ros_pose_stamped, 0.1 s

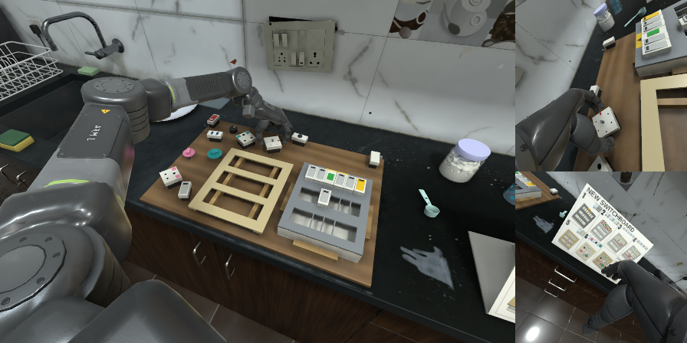R 308 -464 225, 0 0 -100, 97 24 0, 96, tips 15 -12 123, 21 106 124, 4 106 125, -13 107 122, -28 104 102. L 583 401 45, -1 0 -100, -76 65 1, 59, tips 15 -10 124, 23 -84 125, 6 -84 125, -10 -40 66, -22 -39 59. Base. Head 38 44. Camera 69 50 542, 54 44 -72, 61 -79 -2
right_pose: {position: {x: 0.3077, y: -0.4639, z: 0.2251}, orientation: {x: -0.616, y: -0.788, z: -0.001, w: 0.000}}
right_gripper: {position: 0.0960}
right_thumb: {thumb_x: 0.0150, thumb_y: -0.0121, thumb_z: 0.1231}
right_index: {index_x: 0.0211, index_y: 0.1057, index_z: 0.1242}
right_middle: {middle_x: 0.0040, middle_y: 0.1064, middle_z: 0.1253}
right_ring: {ring_x: -0.0125, ring_y: 0.1067, ring_z: 0.1216}
right_little: {little_x: -0.0282, little_y: 0.1044, little_z: 0.1022}
left_pose: {position: {x: 0.5827, y: 0.4010, z: 0.0451}, orientation: {x: 0.419, y: -0.908, z: -0.001, w: 0.003}}
left_gripper: {position: 0.0591}
left_thumb: {thumb_x: 0.0154, thumb_y: -0.0099, thumb_z: 0.1241}
left_index: {index_x: 0.0233, index_y: -0.0841, index_z: 0.1248}
left_middle: {middle_x: 0.0063, middle_y: -0.0839, middle_z: 0.1249}
left_ring: {ring_x: -0.0096, ring_y: -0.0399, ring_z: 0.0657}
left_little: {little_x: -0.0217, little_y: -0.0394, little_z: 0.0595}
base: {forward: 0.0000, left: 0.0000, turn_left: 0.000}
head: {pan: 0.662, tilt: 0.775}

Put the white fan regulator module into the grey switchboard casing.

right_pose: {position: {x: 0.3078, y: -0.4638, z: 0.2251}, orientation: {x: -0.616, y: -0.788, z: -0.001, w: 0.000}}
right_thumb: {thumb_x: 0.0149, thumb_y: -0.0120, thumb_z: 0.1231}
right_index: {index_x: 0.0211, index_y: 0.1056, index_z: 0.1243}
right_middle: {middle_x: 0.0039, middle_y: 0.1063, middle_z: 0.1253}
right_ring: {ring_x: -0.0126, ring_y: 0.1067, ring_z: 0.1216}
right_little: {little_x: -0.0282, little_y: 0.1043, little_z: 0.1022}
left_gripper: {position: 0.0516}
left_thumb: {thumb_x: 0.0154, thumb_y: -0.0169, thumb_z: 0.1241}
left_index: {index_x: 0.0233, index_y: -0.0781, index_z: 0.1248}
left_middle: {middle_x: 0.0063, middle_y: -0.0789, middle_z: 0.1249}
left_ring: {ring_x: -0.0097, ring_y: -0.0398, ring_z: 0.0657}
left_little: {little_x: -0.0216, little_y: -0.0395, little_z: 0.0596}
base: {forward: 0.0001, left: -0.0001, turn_left: 0.000}
head: {pan: 0.661, tilt: 0.775}
